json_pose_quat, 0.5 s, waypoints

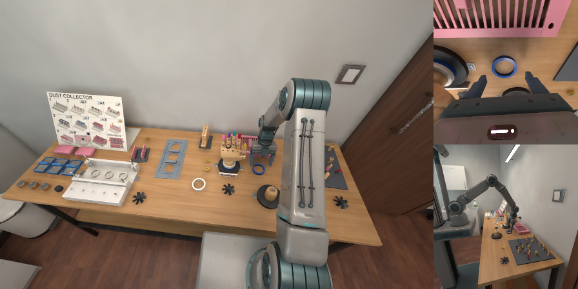R 542 -8 53, -27 -2 -96, 6 -100 0, 86. Base. Camera 2 158 784, 66 7 -75, 10 -99 0
{"arm": {"position": [0.542, -0.008, 0.053], "rotation": [0.003, 0.990, 0.032, -0.138], "gripper": 0.086}, "base": [0.000, 0.000, 0.000]}

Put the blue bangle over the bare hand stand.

{"arm": {"position": [0.539, -0.006, 0.016]}}
